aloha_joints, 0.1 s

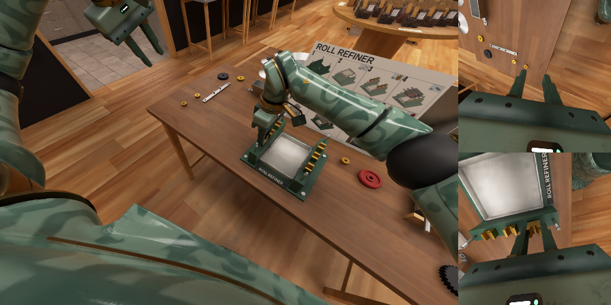R joints 88 -2 -80 71 -144 118 136, 504 58 933, -1 0 -100, -96 27 1, 26. L joints 89 70 -45 113 141 -140 -13, 462 379 1144, 36 0 -93, -90 26 -34, 34. Torso joints 294. Base. Camera 150 29 1318, 53 23 -82, 40 -92 0
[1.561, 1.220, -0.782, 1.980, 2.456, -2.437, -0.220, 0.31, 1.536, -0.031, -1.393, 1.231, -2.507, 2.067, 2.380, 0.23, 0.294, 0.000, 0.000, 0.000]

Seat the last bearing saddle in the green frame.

[1.561, 1.221, -0.782, 1.980, 2.456, -2.437, -0.220, 0.31, 1.532, -0.035, -1.394, 1.222, -2.508, 2.062, 2.378, 0.00, 0.294, 0.000, 0.000, 0.000]
